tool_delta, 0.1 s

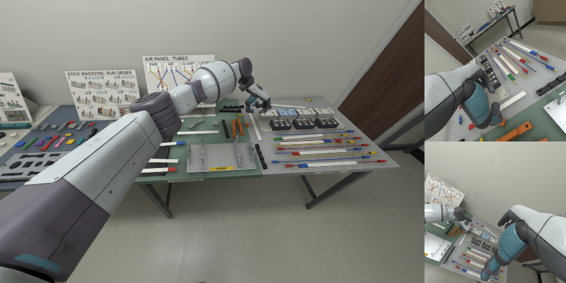R 382 -125 382, 0 100 0, 0 0 100, 85, tips 21 -14 152, 22 129 153, 8 54 93. L 244 477 648, 1 100 0, -100 1 0, 15, tips 24 -33 134, 26 -83 135, 8 -54 93. Base. Head 0 48. Camera 1437, 0 74 67, 100 0 0

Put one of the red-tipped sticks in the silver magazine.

R500500500500500500501t500500500i500500500m500500500 L500500500i500501499m500500500 B516470515 E500500
